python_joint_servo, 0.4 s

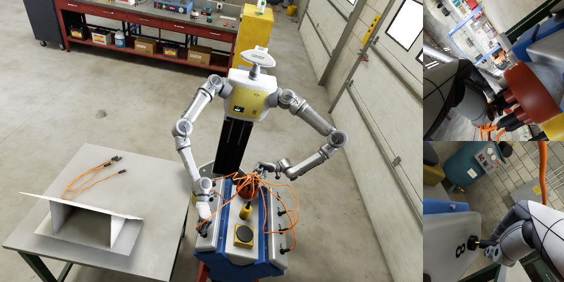R joints 67 34 -94 59 -3 -26 88, 879 -148 38, 48 -13 -87, 82 42 39, 2, tips 16 37 134, 18 61 136, 7 49 68, -12 47 60. L joints 57 66 -102 109 -114 -42 88, 513 115 104, 89 -45 -1, 45 89 -2, 2, tips 16 -37 134, 18 -61 135, 7 -48 68, -11 -47 60. Torso joints 770. Base. Camera 1501 -185 1200, -75 0 -66, -12 98 14
right.servo_j([1.161, 0.596, -1.636, 1.031, -0.060, -0.456, 1.528])
right.gripper.move(0.002)
right.move_thumb(0.016, 0.037, 0.134)
right.move_index(0.018, 0.061, 0.136)
right.move_middle(0.007, 0.049, 0.068)
right.move_ring(-0.012, 0.047, 0.060)
left.servo_j([0.988, 1.153, -1.774, 1.896, -1.997, -0.730, 1.540])
left.gripper.move(0.002)
left.move_thumb(0.016, -0.037, 0.134)
left.move_index(0.018, -0.061, 0.135)
left.move_middle(0.007, -0.048, 0.068)
left.move_ring(-0.011, -0.047, 0.060)
torso.move(0.770)
base.move(0.000, 0.000, 0.000)

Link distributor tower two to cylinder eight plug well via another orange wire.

right.servo_j([1.158, 0.593, -1.633, 1.029, -0.063, -0.455, 1.530])
right.gripper.move(0.000)
right.move_thumb(0.021, 0.074, 0.116)
right.move_index(0.025, 0.024, 0.116)
right.move_middle(0.007, 0.048, 0.068)
right.move_ring(-0.011, 0.046, 0.060)
left.servo_j([0.988, 1.158, -1.774, 1.900, -1.997, -0.731, 1.539])
left.gripper.move(0.000)
left.move_thumb(0.020, -0.071, 0.118)
left.move_index(0.025, -0.026, 0.116)
base.move(0.000, 0.000, -0.001)
